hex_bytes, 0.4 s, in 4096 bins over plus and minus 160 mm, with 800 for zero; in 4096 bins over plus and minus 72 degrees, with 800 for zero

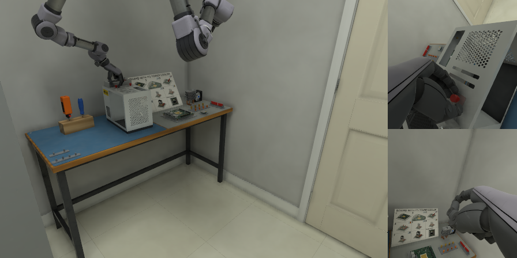R 32 22 1319, -43 79 43, 2 -47 88, 0, tips 33 78 95, 26 110 121, 5 40 64, -11 38 58, -27 36 55. L -498 332 1520, -12 98 13, -97 -9 -23, 20, tips 15 -29 125, 22 -65 125, 5 -64 125, -11 -40 66, -27 -37 59. Base. Camera 1353, 0 38 92, 100 -1 0

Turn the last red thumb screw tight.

800800800800800800FFF80080080080080080080080080080080080080080080080B7F77F08017FE6B4CA8800800800800800800800800800800800800800800800800800800
